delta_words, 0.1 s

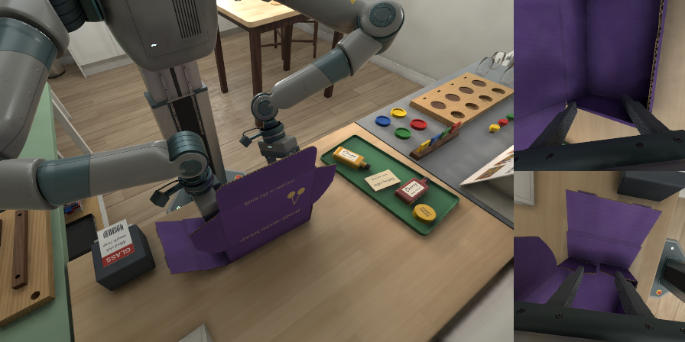R -146 589 342, 1 100 1, -53 0 85, 65. L 75 607 458, 29 85 -45, -54 53 66, 95. Base. Camera 674, -4 75 66, 100 5 0

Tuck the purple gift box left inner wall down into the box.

R left 3 down 11 near 2 tipleft 1 open 1 L right 3 down 29 away 1 tipaway 1 close 1 B500500500
